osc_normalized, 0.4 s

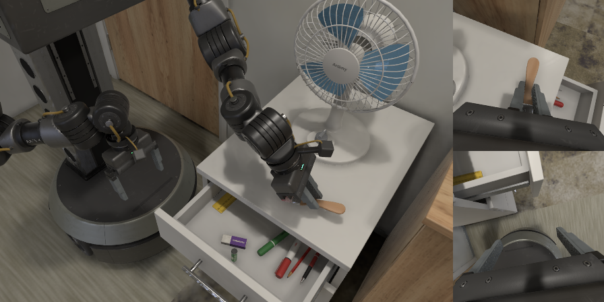R 326 -113 572, 21 0 -98, 0 -100 0, 110. L 709 57 646, 54 23 -81, 24 -96 -12, 16. Camera 824 -400 1272, -42 53 -74, 78 63 1

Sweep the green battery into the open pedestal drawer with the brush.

[0.000, 0.000, 0.000, 0.000, 0.000, 0.000, -1.00, 0.216, 0.106, -0.091, -0.155, 0.191, -0.259, 1.00]
